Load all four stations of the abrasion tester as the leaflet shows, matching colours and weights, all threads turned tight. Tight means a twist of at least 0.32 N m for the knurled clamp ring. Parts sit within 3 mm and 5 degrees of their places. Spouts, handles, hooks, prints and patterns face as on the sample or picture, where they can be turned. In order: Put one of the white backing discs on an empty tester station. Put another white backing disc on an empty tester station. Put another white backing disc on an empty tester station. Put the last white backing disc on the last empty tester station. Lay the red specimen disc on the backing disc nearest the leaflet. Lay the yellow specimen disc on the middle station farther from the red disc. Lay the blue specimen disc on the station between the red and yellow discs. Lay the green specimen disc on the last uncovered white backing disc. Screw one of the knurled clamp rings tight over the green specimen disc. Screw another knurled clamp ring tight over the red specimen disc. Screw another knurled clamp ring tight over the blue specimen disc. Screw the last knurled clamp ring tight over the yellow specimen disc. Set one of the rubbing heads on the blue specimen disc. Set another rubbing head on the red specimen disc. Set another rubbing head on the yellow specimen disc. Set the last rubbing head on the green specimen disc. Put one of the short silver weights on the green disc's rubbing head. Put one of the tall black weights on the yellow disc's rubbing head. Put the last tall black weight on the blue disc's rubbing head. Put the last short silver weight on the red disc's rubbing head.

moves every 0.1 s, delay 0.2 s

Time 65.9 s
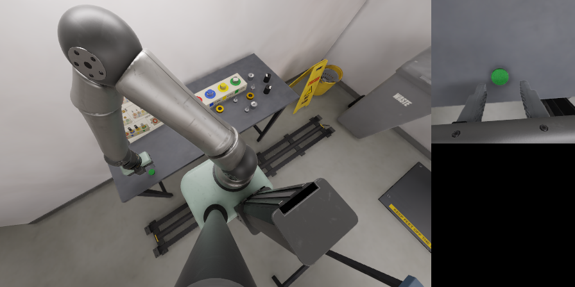C568 R415671287500600500585500553046e456533304

hold
hold
hold
R500509500
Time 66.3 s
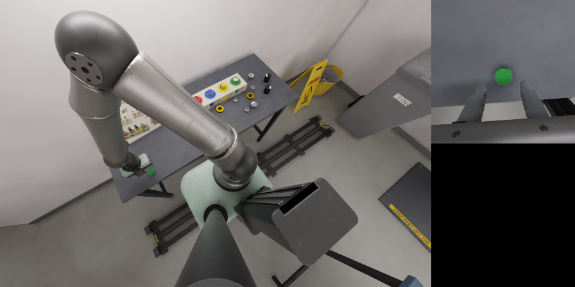C568 R415672287500600500585500553046e455534304

R500519500
R499521500
R500517500
R500513500
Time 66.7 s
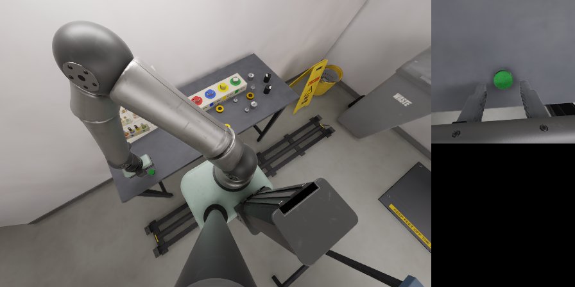C568 R415678287500600500585500553046e451538303

R500510500
R500507500
R500505500
hold
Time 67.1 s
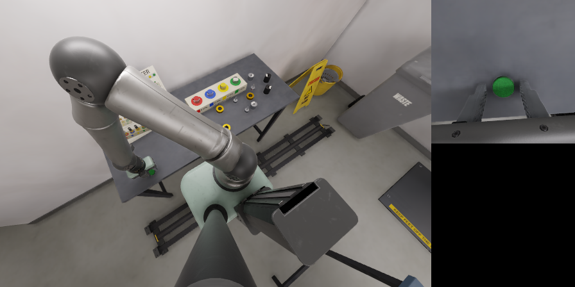C568 R415683287500600500585500553046e447541301

hold
R500500500500500500482
R500500500
hold
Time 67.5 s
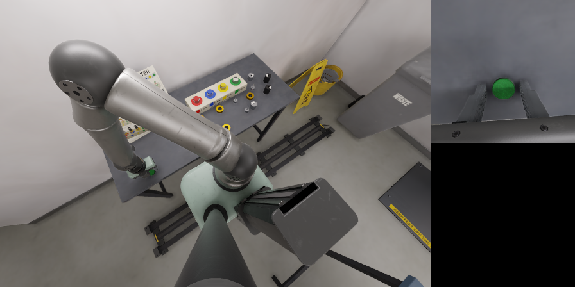C568 R415684287500600500585500553032e447541301

hold
R500498501500500500496
R501490504
R502481509e516488513
R504476520e524485522
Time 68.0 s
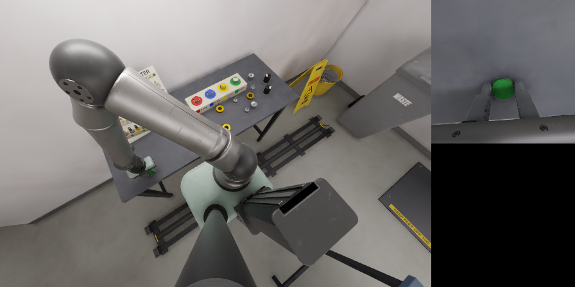C568 R415682288500600500585500553031e448540302

R505474533e529485527
R507475541e531486529
R508477544e531488527
R508480545e530491525
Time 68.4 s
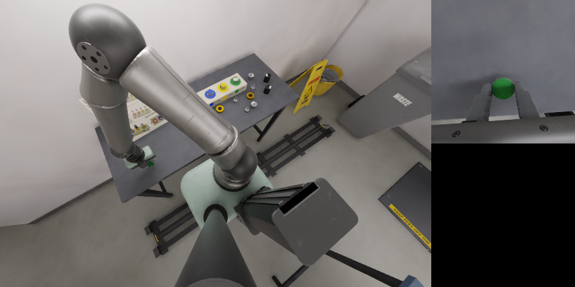C568 R417671300500600500585500553031e460533313

R507482546e529493522
R507483547e527495520
R508484547e526496519
R508485547e523498518
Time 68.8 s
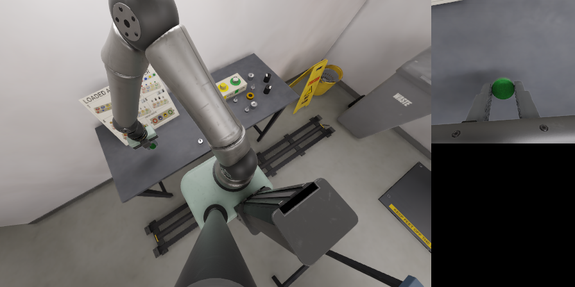C568 R421662321500600500585500553031e474530323

R508486548e522500516
R508487548e520501516
R508488547e518503516
R507491542e514504514
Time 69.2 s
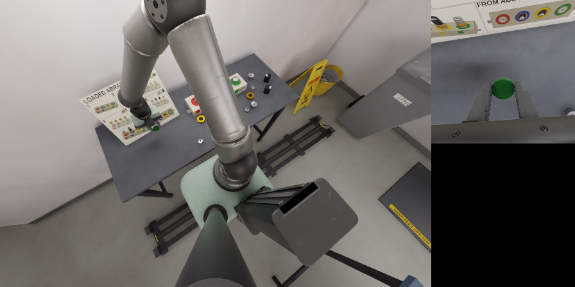C568 R424655342500600500585500553031e484529330

R506494536e511505512
R505496528
R503498520
R502499514
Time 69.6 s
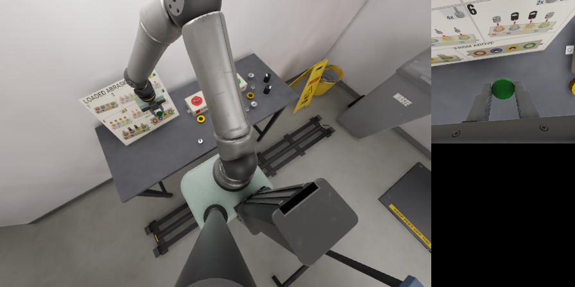C568 R427652358500600499585500553031e489531336

R502500510
R501501506
R500502504
R500502502
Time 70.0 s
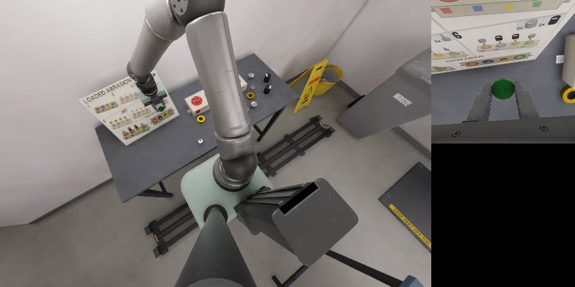C568 R428652363500600500585500553031e490533338

hold
hold
hold
B500496500
B500488500
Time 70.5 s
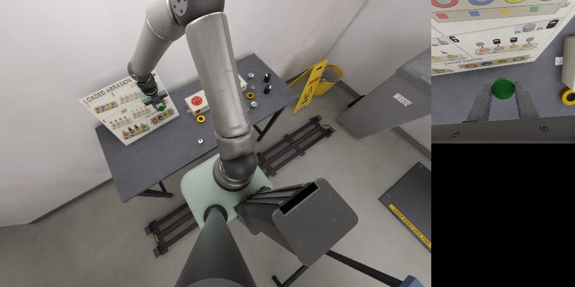C568 R428653364500600500585500553031e490533338

B500478500
B500470501
B500462501
B500455501
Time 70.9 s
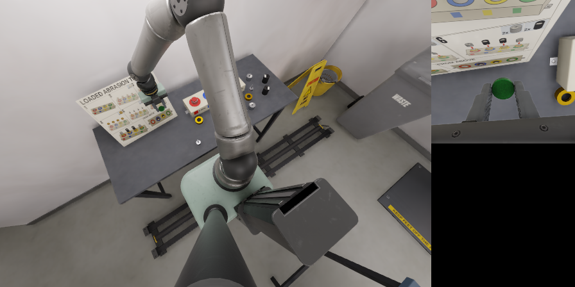C568 R428653364500600500585500553031e490533338

B501449501
B501444501
B500439501
B500435501
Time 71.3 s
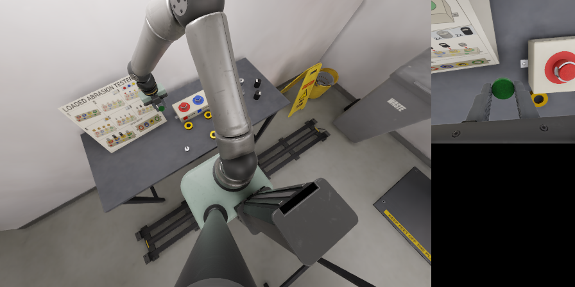C568 R428653363500600500585500553031e493533340

B500433501
B500432501
B500432501
B500433501
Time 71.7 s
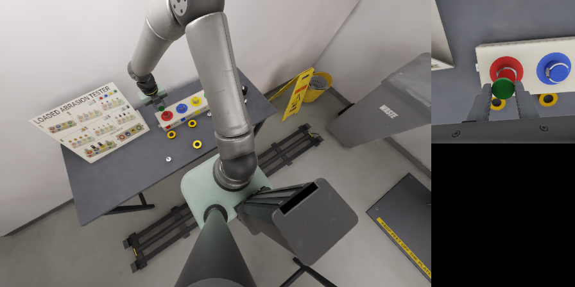C568 R428653363500600500585500553031e490533338

B500434501
B499437501
B499442501
B500448501
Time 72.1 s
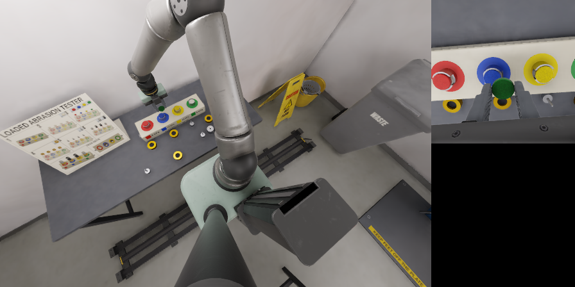C568 R428653363500600500585500553031e493533339

B500454501
B500461500
B500468500
B500476501
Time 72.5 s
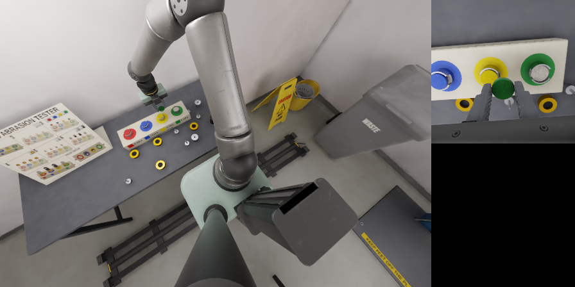C568 R428653363500600500585500553031e491533339

B500484501
hold
hold
hold
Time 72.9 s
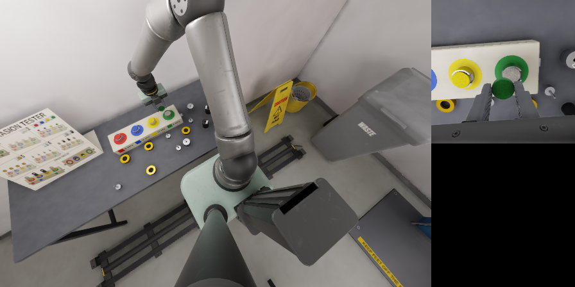C568 R428653363500600500585500553031e490533338

hold
hold
hold
R503508501
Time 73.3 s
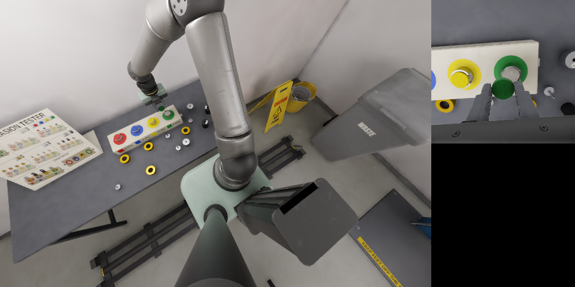C568 R428653363500600500585500553031e490533338

R506517502
R506519503
R505515503
R504512502
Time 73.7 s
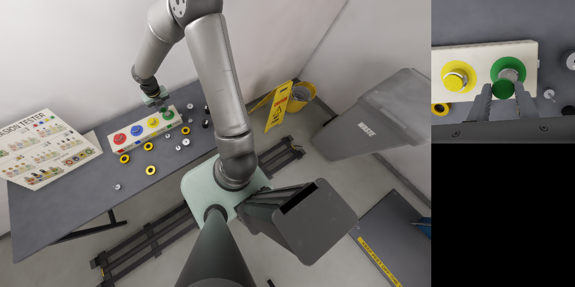C568 R430658364500600500585500553031e489535340

R503509501
R502506501
R502504501
R501505500
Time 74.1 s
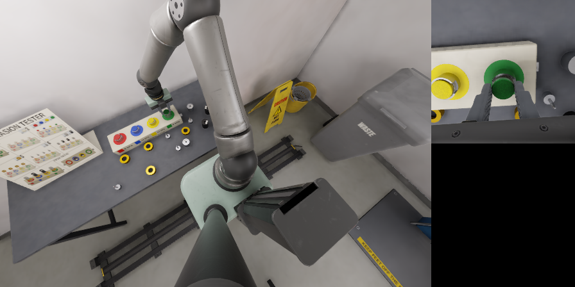C568 R431663365500600500585500553031e488537342

R500505500
R500504500
R500504500
hold
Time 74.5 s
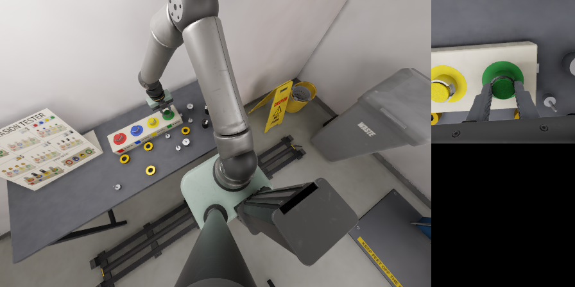C568 R432665365500600500585500553031e487538343

hold
R500500500
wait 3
R500500500500500500516
hold
hold
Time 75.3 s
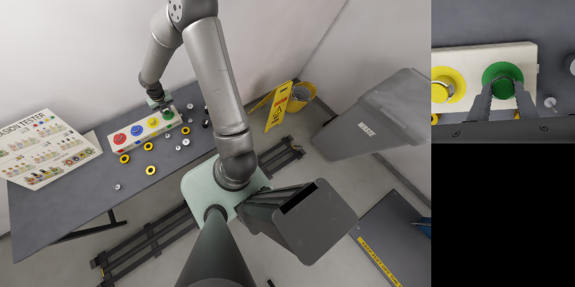C568 R432665365500600500585500553031e487538343

hold
R501498499500498500500
R504491496500494500500
R509488492500486500513
R515492488500473500500
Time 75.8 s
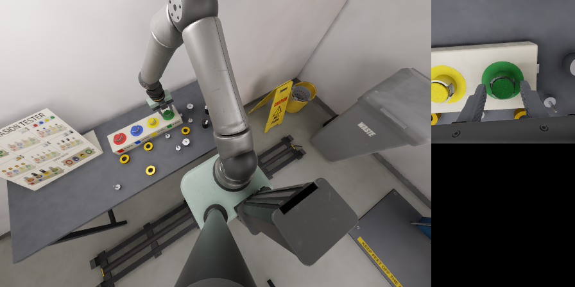C568 R432664365500600500583500555047e489537342

R520499484500463500500
R523504481500457500500
R524507481500455500500e520498505
R524510481500454500500e519501507
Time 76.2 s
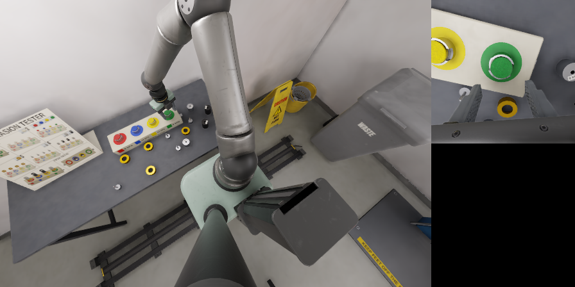C568 R439661359500600500551500586060e496533341

R523511482500456500500e515502506
R519511484500461500500e512503506
R516510488500467499500
R512509491500475499500
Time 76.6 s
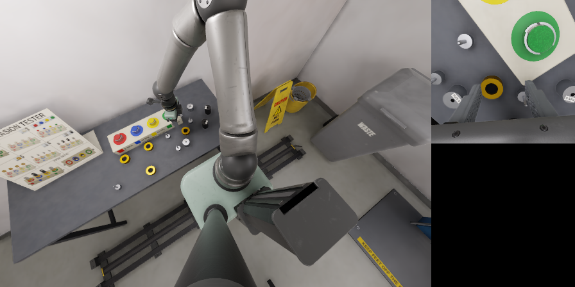C568 R449666350500600500485500599060e503534343

R508508493500483500500
R506507495500489500500
R505506496500494500500
R503505497500497500500
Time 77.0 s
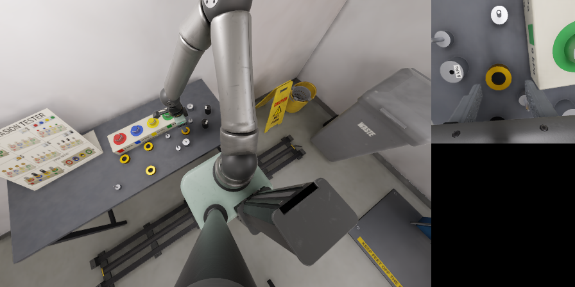C568 R454670346500600500452500588060e504535345

R501504499
hold
hold
hold
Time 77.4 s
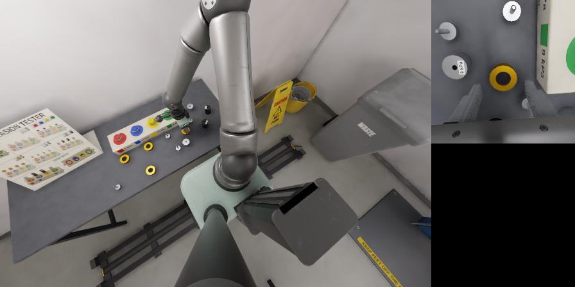C568 R455672345500600500448500585060e503536345

R500510500
R500520500
R500522500
R500518500
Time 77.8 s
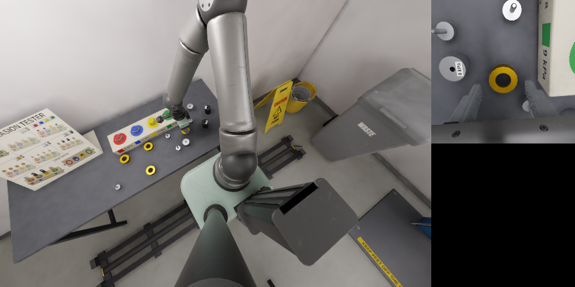C568 R455676345500600500448500586060e500539347

R500513500
R500509500e496508506
R500507500e499506505
R500505501500500500475e498504502
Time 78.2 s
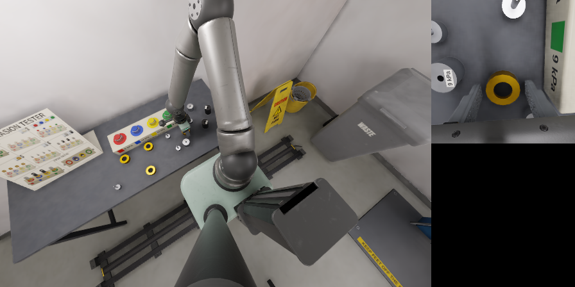C568 R455682345500600500448500586060e496543351

R500502500
hold
hold
R500498500
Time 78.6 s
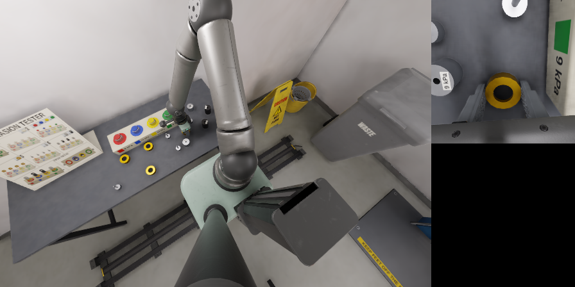C568 R455684345500600500448500586046e495544351

R500488500500499500500
R499477501500495500500
R495468504500479500500
R490465508500463500500
R485468513500455500500e529501506
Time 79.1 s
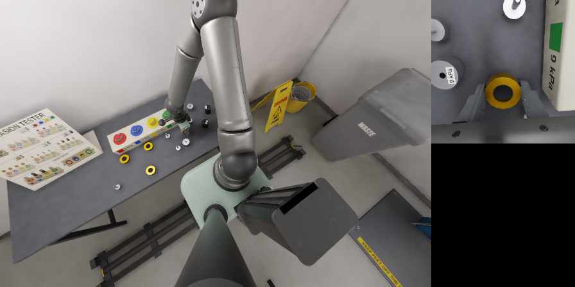C568 R455677346500600500442500581046e502539348

R480473517500452500500e523510512
R476479520499451500500e515517516
R473484521500452500500e507521518
R474489521500455500500
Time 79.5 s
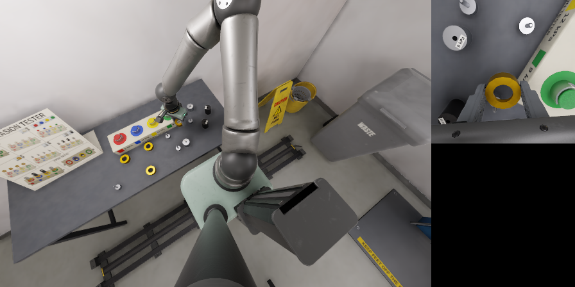C568 R449665351500600500406500535046e511540350

R476493519500459500500
R480497515500468501500
R485500512500477501500
R489502509501486500500
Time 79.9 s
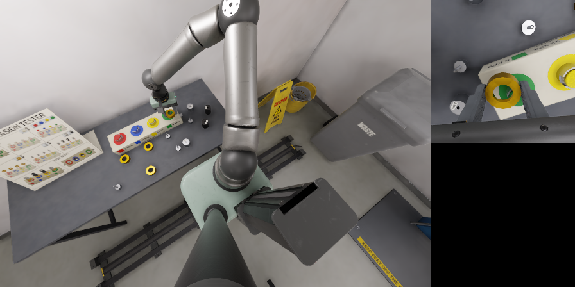C568 R438659360501600500406501467046e512550358

R492503507501492500500
R495504504500496500500
R498504502
hold
